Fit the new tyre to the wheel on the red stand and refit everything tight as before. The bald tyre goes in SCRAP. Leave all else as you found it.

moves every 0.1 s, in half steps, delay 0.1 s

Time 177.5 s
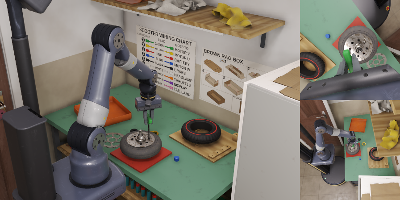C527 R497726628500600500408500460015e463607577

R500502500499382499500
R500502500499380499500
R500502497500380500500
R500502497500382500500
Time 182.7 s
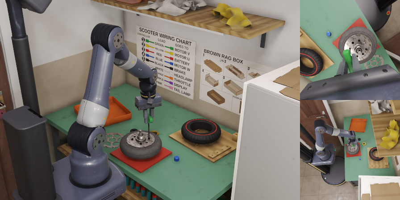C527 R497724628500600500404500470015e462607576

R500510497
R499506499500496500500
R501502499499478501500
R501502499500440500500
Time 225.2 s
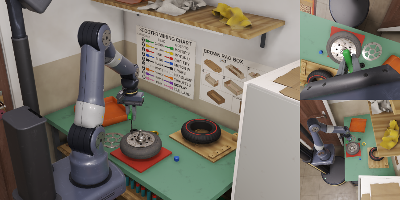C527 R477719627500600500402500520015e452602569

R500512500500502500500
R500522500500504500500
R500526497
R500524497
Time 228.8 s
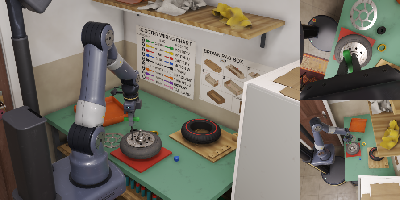C527 R477726627500600500502500600015e454604574

R500502500499388499500
R500502500500396497500
R501502499501434499500
R501502499
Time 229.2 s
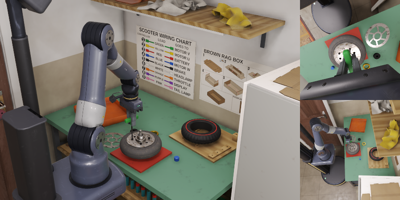C527 R477726627500600500428500569015e454604574

R501502499500496500500
hold
hold
R501494499500506500500
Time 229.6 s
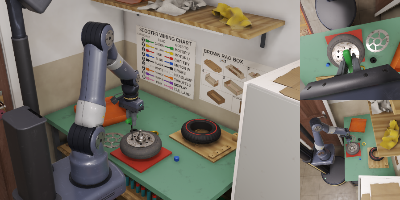C527 R477726627500600500421500561015e454604574

R501488499500520500500
R501488499500558500500
R500494497500596500500
R500498497500612500500
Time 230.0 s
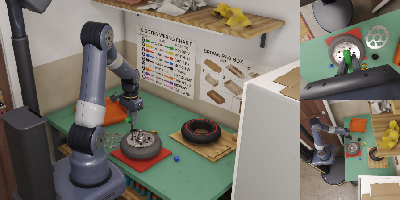C527 R477724627500600500443500582015e454604573

R500500497500616500500
R500500497501616501500
R500500497501616501500
R501498499500618500500
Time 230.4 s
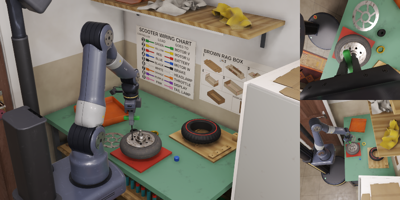C527 R477724627500600500516500599015e454604573

R500498500500618500500
R499498499501618501500
R500500497501616501500
R500500497500618503500
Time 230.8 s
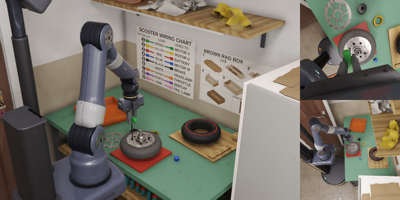C527 R477724627500600500586500551015e453603572

R499500499499618501500
R499498499500618500500
R499498499500618500500
R499498499501618501500
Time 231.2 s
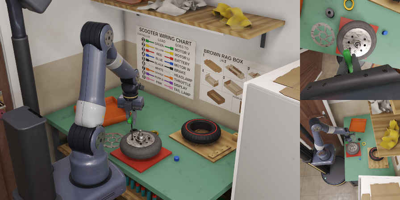C527 R477724626500600500594500465015e453604573

R500500500501618501500
R501500499501618501500
R501498499500618500500
R500498500500616500500
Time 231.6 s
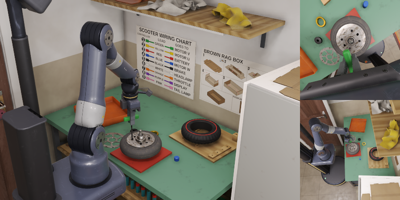C527 R477724627500600500533500405015e454604573

R500498500500618500500
R501500499501618501500
R501500499501618501500
R501500499500620500500
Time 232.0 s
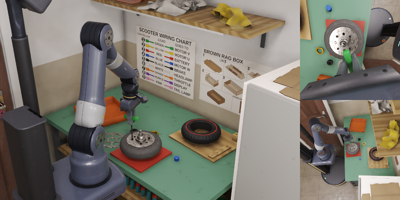C527 R477724627500600500448500414015e454604573

R500502500500610500500
R500506500500566500500
R500510497500522500500
R500508497500496500500
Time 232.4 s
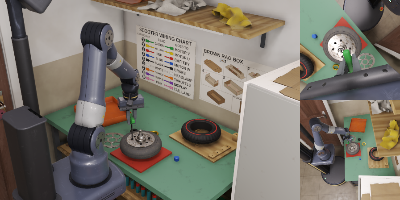C527 R477725627500600500404500471015e454604573

R500504497500480500500
R500502497500442500500
R500502497500402500500
R500502497500384500500
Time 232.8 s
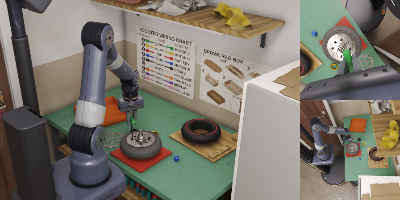C527 R477726627500600500411500454015e454604574

R500502497499382499500
R500502497499382499500
R500502497500380500500
R500502497500380500500
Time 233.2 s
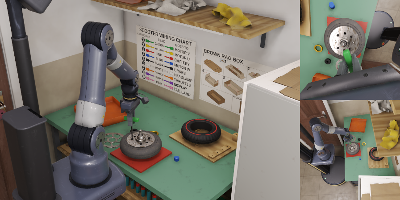C527 R477726627500600500477500403015e454604574

R500502497499380499500
R500502497499380499500
R500502497500380500500
R500502497500382500500
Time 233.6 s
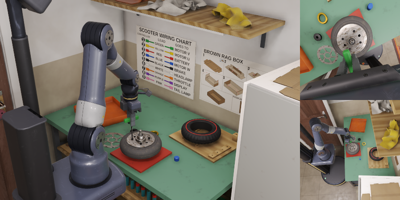C527 R477726627500600500562500421015e454604574

R501502499499382499500
R501502499499382499500
R501502499500382500500
R503502497500382500500
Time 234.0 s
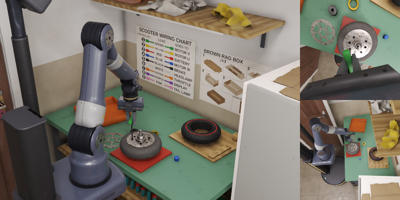C527 R477726627500600500600500497015e454604574

R501502499499380499500
R501502499500382497500
R501502499500380497500
R501502499500382500500
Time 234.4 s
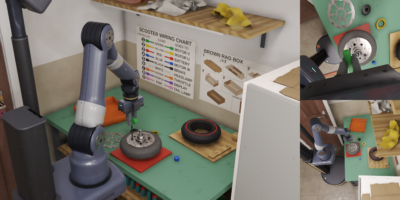C527 R477725627500600500557500582015e454604574

R501502499500382500500
R501502499501382499500
R500502500500380497500
R500502500499380499500
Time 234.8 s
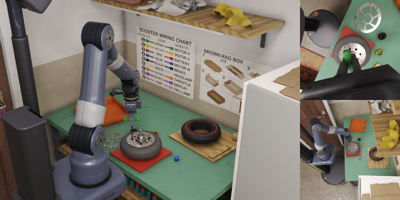C527 R477725627500600500485499599015e454604574

R500502500500390500500
R501502499500430500500
R501502499501474499500
hold
